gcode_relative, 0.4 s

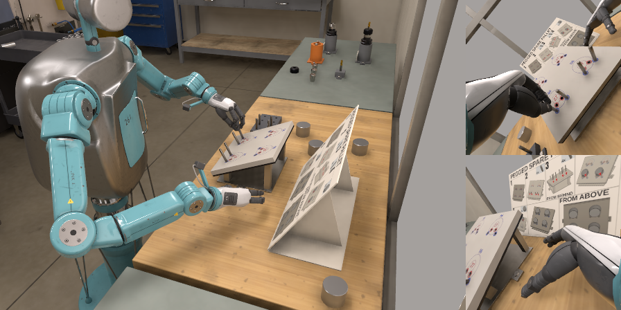R 483 -174 917, 13 84 -53, 98 -19 -7, 96, tips 15 -12 123, 21 106 124, 4 106 125. L 465 130 975, 44 -14 -88, -72 52 -45, 0, tips 15 -41 124, 21 -52 124, 3 -55 125. Base. Camera 493 -1077 1620, -3 84 -53, 100 2 -3

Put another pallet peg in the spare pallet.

T2 G91 G1 X3.5 Y-1.9 Z-8.6 A0.0 B0.0 C0.0 S0.2
